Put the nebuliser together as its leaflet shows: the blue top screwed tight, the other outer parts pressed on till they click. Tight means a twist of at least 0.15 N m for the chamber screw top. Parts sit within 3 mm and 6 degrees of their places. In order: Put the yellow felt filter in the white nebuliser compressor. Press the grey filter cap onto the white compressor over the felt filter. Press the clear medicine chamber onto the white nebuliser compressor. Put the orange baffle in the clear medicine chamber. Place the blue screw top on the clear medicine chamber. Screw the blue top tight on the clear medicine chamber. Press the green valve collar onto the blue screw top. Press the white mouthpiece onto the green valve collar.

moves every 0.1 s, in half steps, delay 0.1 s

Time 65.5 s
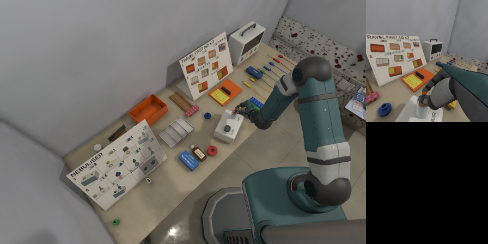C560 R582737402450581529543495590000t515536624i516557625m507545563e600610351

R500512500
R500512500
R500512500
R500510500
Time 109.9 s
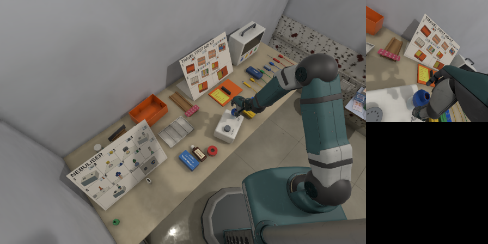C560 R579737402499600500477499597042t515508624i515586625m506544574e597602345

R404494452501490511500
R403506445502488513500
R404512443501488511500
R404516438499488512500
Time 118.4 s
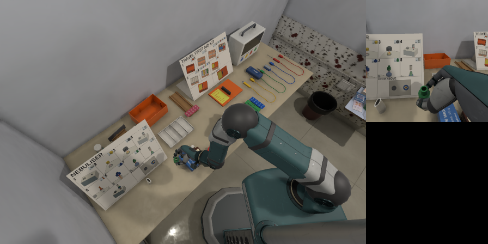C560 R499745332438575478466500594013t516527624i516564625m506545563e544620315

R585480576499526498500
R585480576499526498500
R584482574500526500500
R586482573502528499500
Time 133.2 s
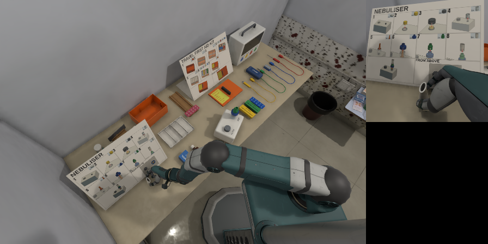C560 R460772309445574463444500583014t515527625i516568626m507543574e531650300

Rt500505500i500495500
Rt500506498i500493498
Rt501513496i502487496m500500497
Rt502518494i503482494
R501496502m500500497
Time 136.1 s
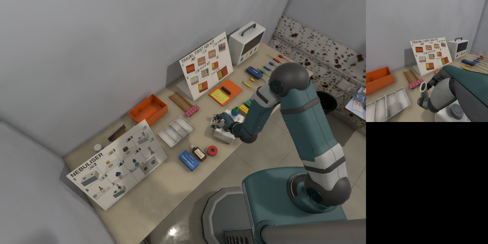C560 R548730377435574514522501598010t515530624i515565625m507545563e579605339

R591466566502526499500
R591466566500526500500
R591468566500526500500
R589474563500524500500
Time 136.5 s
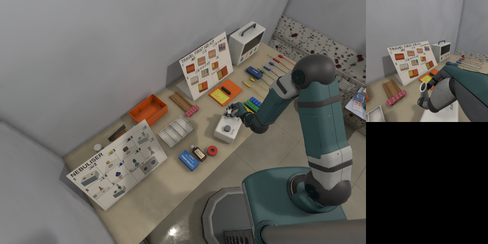C560 R566723391438574526540501592010t515530624i515565625m507545563e593598340

R577492551499520498500
R560506539499514498500
R537518524502508499500
R520520513502504499500
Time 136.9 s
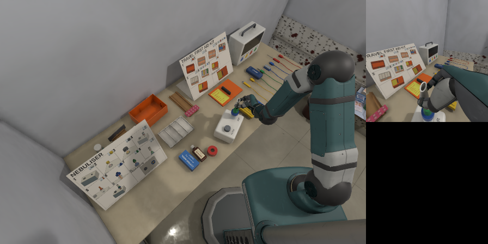C560 R581720402442574534552501585010t515530624i515565625m507545563e602597341

R508516503
hold
hold
hold
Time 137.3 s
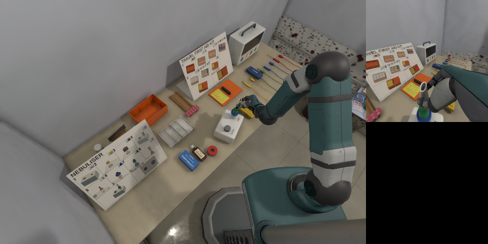C560 R584723404443574535553500585010t515530624i515565625m507545563e603600344

R499500498
R497502495
R496502491
R496502491500498500500
R495504494
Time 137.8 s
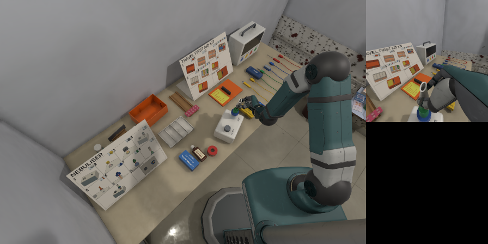C560 R583724403443574535553501585010t515530624i515565625m507545563e602600344

R496508496
R499510498
R500510500
R500512500
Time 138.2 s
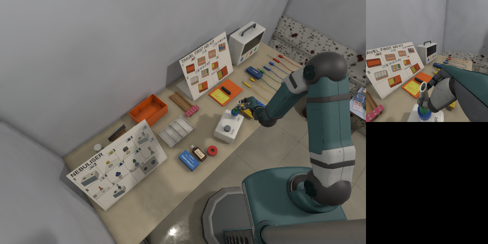C560 R582725402443574535553500585010t515530624i515565625m507545563e602601345

R499512498
R499514498
R500514500
R500514500
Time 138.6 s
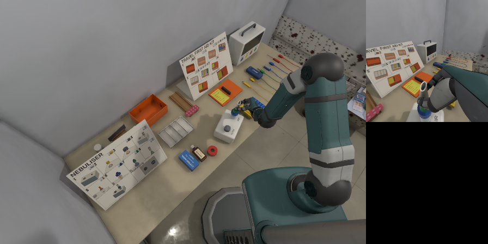C560 R582727402443574535553500585010t516530624i515565625m507545563e601603346

R500514500
R500516500
R500518500t499517495
R500518500
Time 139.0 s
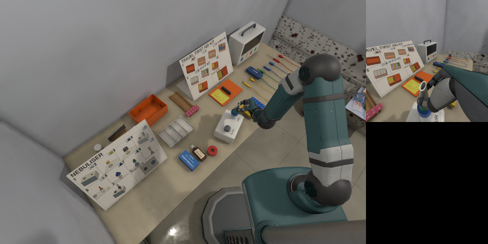C560 R582729402443574535553500585010t516530624i515565625m507545563e601605348

R500500500500500500500
hold
hold
hold
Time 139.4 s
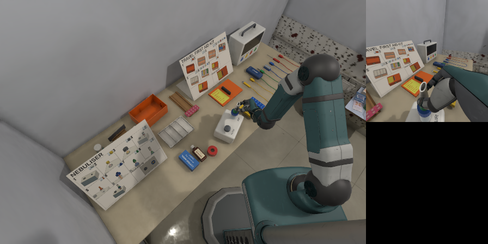C560 R582729402443574535553500585010t515529624i515565625m507545563e601605348

hold
hold
hold
R500498500497500499500
R500496500
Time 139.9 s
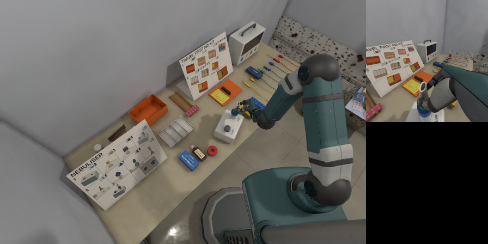C560 R582729402443574535553500585010t515529624i515565625m507545563e601605348

hold
hold
R500500500
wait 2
Rt500514496i502486496
Rt500505499i501495499
Rt500499500i500501500
Rt500497500i500503500
Rt500495500i500505500
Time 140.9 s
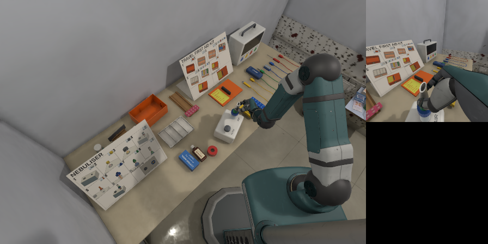C560 R582729402443574535553501585012t515528625i515566625m507545563e601605347

Rt500489500i500511500m500499505
Ri500508500m500498507
Rt500494500m500498508
Rm499500506
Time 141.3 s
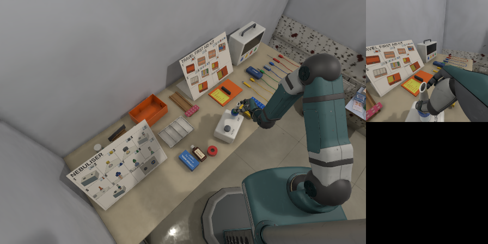C560 R582729402443575535553501585026t515518625i515576625m507543568e601605347

Rm499501504
R502496499m499501503
R510480493500502500500
R519462488500504500500t500495500i500506500m500500501
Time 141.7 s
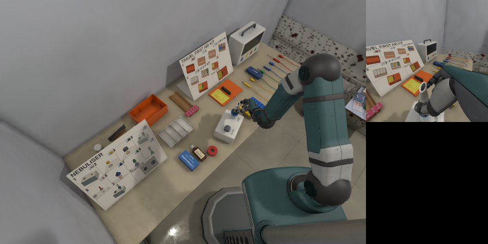C560 R582729402443575535553501585028t515517625i515576625m506543573e601604347

R524442486500506500500t500494500i500507500
R524430486i500505500
R517436489500504500500t500490500i500509500
R510454493
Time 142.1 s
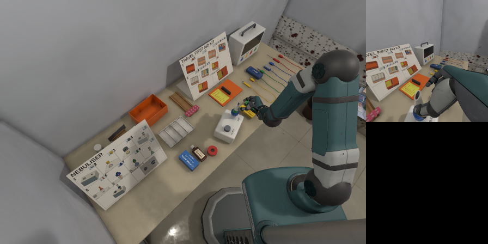C560 R587718399444574536555501583035t515513625i515582625m506543574e605594339

R503476496
R500492500
hold
hold
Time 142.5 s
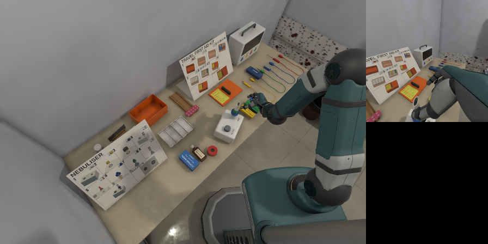C560 R588712398444574537556501583047t515505625i515589625m506543574e606589334

hold
hold
hold
hold
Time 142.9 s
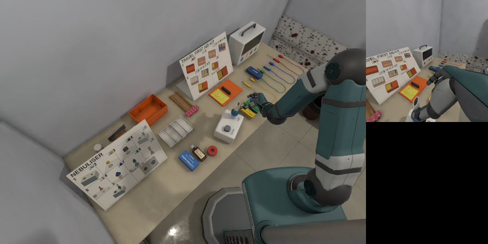C560 R588712398444574537556501583047t515504625i515589625m506543574e606589334

hold
hold
hold
hold
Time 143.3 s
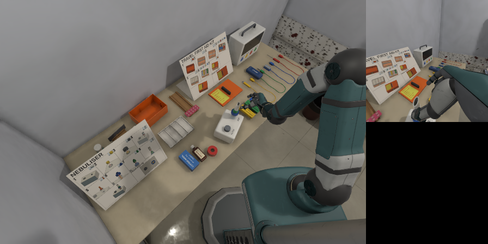C560 R588712398444574537556501583047t515504625i515589625m506543574e606589334

done
